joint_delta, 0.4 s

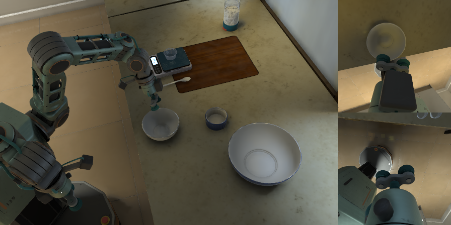R joints 164 -4 47 77 47 -80 115, 452 6 378, 4 9 -99, 90 -43 0, 40. L joints 157 -2 -69 124 -53 -33 -4, 372 476 179, 32 -10 -94, 40 -89 23, 40. Torso joints 497. Camera 874 -125 1110, -37 50 -79, 86 51 -8

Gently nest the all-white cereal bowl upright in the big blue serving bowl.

L485521503542508564838500
